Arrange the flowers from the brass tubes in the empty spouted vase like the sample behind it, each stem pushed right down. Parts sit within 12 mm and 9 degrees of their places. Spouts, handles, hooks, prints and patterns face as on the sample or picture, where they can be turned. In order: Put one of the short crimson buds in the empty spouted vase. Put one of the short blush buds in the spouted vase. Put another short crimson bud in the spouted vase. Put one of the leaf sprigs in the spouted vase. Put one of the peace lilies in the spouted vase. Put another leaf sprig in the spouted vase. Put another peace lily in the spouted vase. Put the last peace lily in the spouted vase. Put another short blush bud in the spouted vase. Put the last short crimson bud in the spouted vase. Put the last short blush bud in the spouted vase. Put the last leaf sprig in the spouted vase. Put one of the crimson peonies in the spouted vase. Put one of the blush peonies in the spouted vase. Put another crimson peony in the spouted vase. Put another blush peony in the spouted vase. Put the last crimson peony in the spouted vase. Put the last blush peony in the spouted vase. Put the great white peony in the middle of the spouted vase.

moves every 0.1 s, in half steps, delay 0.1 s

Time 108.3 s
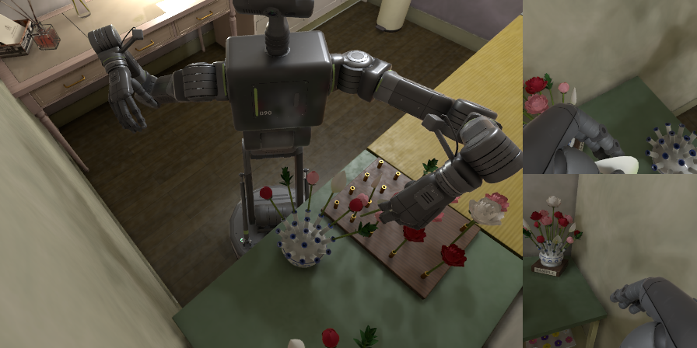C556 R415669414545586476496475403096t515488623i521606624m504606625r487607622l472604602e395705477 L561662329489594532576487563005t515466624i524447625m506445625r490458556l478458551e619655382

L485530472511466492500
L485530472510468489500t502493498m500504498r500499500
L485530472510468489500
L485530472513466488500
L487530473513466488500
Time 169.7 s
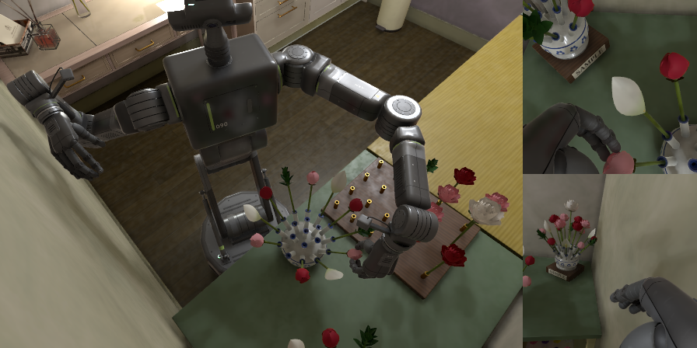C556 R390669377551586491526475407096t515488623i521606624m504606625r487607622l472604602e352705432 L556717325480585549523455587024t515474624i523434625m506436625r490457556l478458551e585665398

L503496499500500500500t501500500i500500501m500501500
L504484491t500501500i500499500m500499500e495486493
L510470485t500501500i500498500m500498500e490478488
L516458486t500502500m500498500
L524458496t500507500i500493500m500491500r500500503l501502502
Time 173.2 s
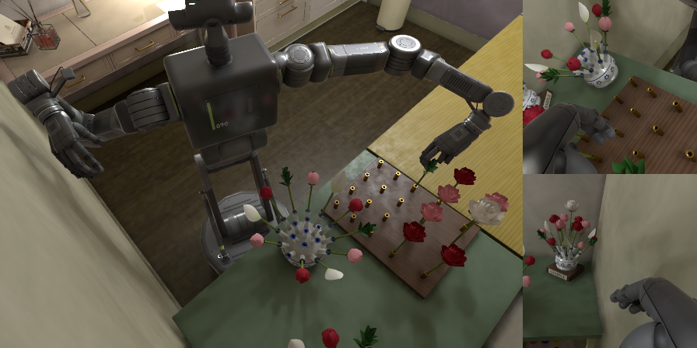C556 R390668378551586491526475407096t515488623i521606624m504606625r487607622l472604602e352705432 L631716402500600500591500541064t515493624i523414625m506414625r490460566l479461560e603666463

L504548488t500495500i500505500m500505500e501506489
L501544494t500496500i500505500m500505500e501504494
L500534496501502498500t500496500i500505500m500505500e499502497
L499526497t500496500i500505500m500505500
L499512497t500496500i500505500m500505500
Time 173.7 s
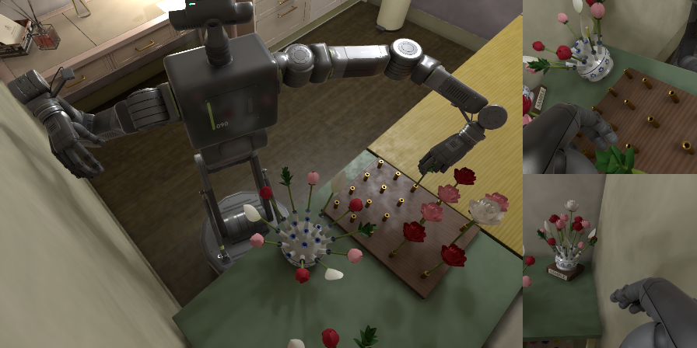C556 R390668378551586491526475407096t515488623i521606624m504606625r487607622l472604602e351705432 L631726401500600500592500540049t515486624i523422625m506422625r490460566l479461560e603667461

Lt500501500i500501500m500505500
Lm500505500
L501502498t500496500i500502500m500501500
Lt501490499i500504499m500501499r500500498l500499498
Lt501488499i500505499m500501499r500500497l501500497
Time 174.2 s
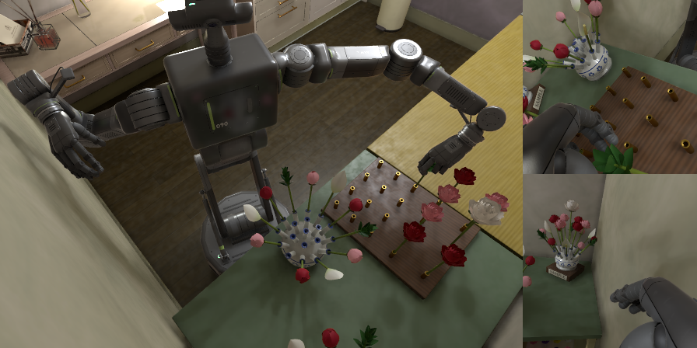C556 R390668378551586491526475407096t515488623i521606624m504606625r487607622l472604602e351705432 L631727401501600500592499540046t515486624i524424625m506426625r490460566l479461559e603668460

Lm500504499r500500497l501499497
Lr500500497l501499497
Lt501492499i499506499r500500497
L499490497r500500497l500500498
L499472497
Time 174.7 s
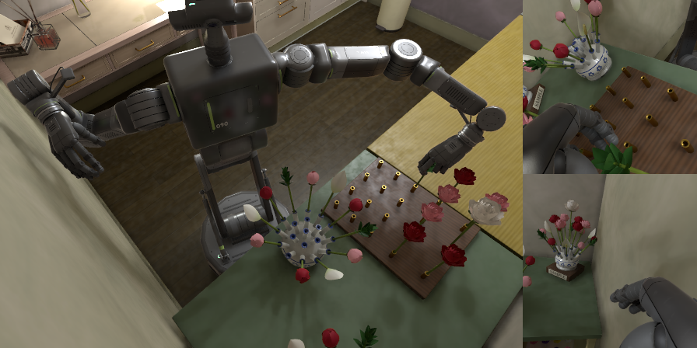C556 R390668378551586491526475407096t515488623i521606624m504606625r487607622l472604602e351705432 L631727401501600500592499540043t515483624i524425625m506426625r490460561l479460555e603668461

L499454497r500499497l500500498
L499442497
L488438492
L470438485500498500500t500493499i500504500r499499498l500499498
L447438476504494497500t500492499i500505500m500504499
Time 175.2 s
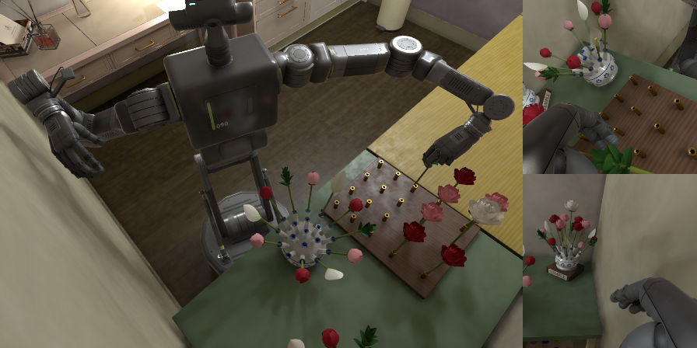C556 R390668378551586491526475407096t515488623i521606624m504606625r487607622l472604602e351705432 L629713400501600500592499540041t515483624i523425625m506427625r490459557l479459552e603665463

L429432467507490495500
L418430459511484492500i500505499r500498499l500499499
L412430456512478490500
L410434453513476487500
L408440452513474487500
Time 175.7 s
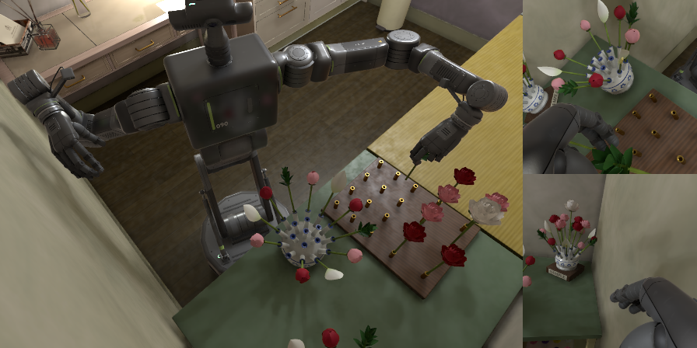C556 R390669378551586491526475407096t515488623i521606624m504606625r487607622l472604602e351705432 L611698392507599508585490551040t514482624i524426625m507428625r490457556l478458550e603662466

L405444448513474484500
Re500498500 L405446448513474484500t501491500e505484453
L404450445511474483500e505478436
L404456445511474483500e503478423
L401462444512474481500e498474410
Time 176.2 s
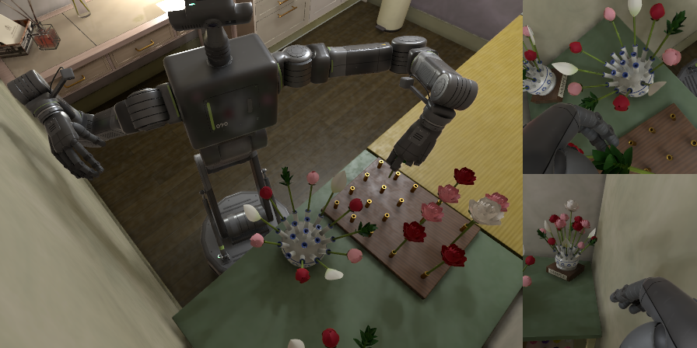C556 R390668378551586491526475407096t515488623i521606624m504606625r487607622l472604602e351705432 L587684380519596521569471566039t515481625i524426625m507428625r490457556l478458550e604659456

L400466441512474481500
L399472438510474480500
L402480437508476479500
L403488436506476479500
L402496433507476477500e447454382
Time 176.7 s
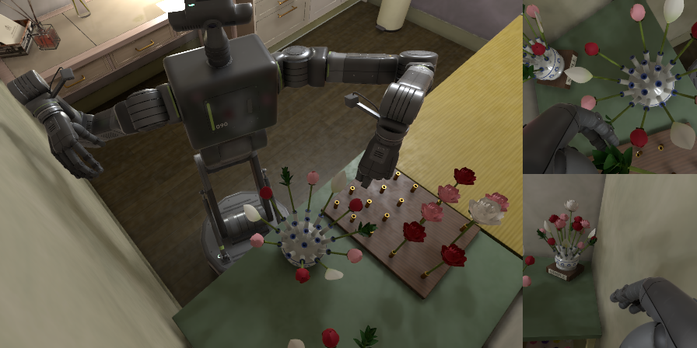C556 R390669378551586491526475407096t515488623i521606624m504606625r487607622l472604602e351705432 L559676364531588536544453577038t515481625i524426625m507428625r490457556l478458550e598650423

L403506431506478479500e435442389
L405512430504482482500e427450396
L407518431504488487500e423468403
L409526432502492492500
L413532432
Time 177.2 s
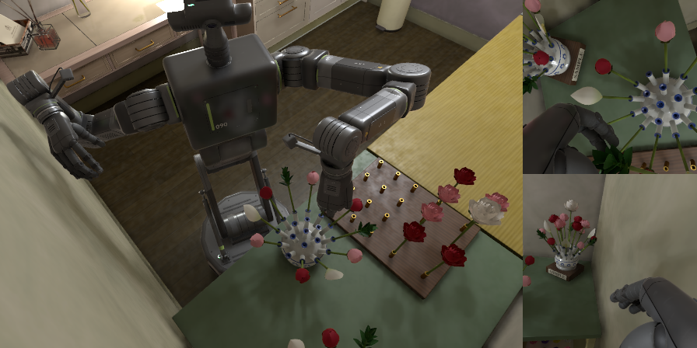C556 R390669378551586491526475407096t515488623i521606624m504606625r487607622l472604602e351705432 L537679349538581545526444579038t515481625i524426625m507428625r490457556l478458550e584640401

L415536433t502493499i499505500m500504500
L420540433500500500500
L421544434
L423550435
L423552435e411524449
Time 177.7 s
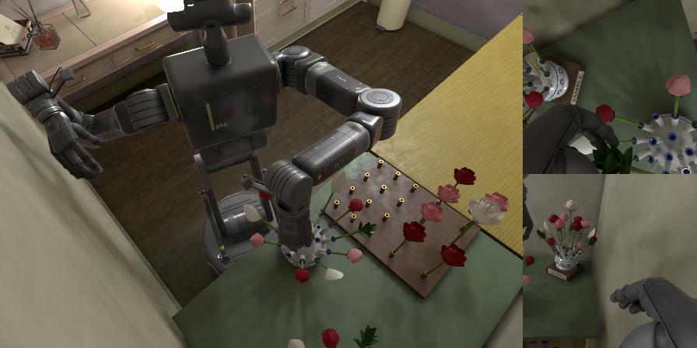C556 R390669377551586491526475407096t515488623i521606624m504606625r487607622l472604602e351705432 L515689332538580545524444579038t516481625i524427626m507429625r490457556l478458550e563643382

L427556436e407524453
L431558436e406534460
L444554447t500492498m500502499e420538471
L457544461e433534478
L477530475
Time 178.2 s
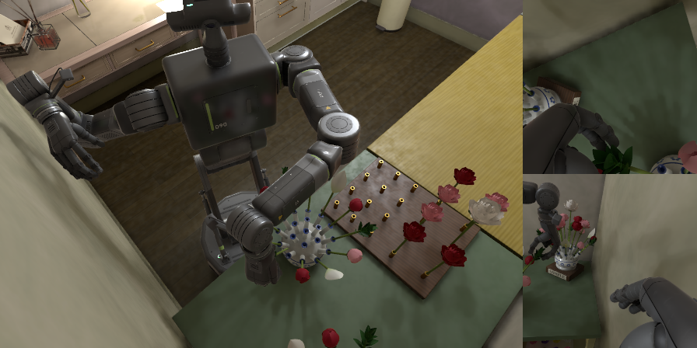C556 R390669377551586491526475407096t515488623i521606624m504606625r487607622l472604602e352705432 L496704316538580545524444579038t515481624i524427626m507429625r490457556l478458550e537653371

L492514489
hold
hold
hold
L503500499497502496500
